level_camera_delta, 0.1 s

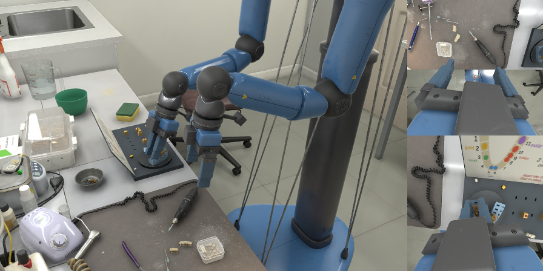R -159 658 948, -33 91 -26, -67 -3 74, 19. L -17 552 725, -17 98 -5, -27 0 96, 94. Base. Camera 716, 0 53 85, 100 1 0

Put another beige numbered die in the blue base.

R500498500500500500509 L500500500500500500500 B500500500
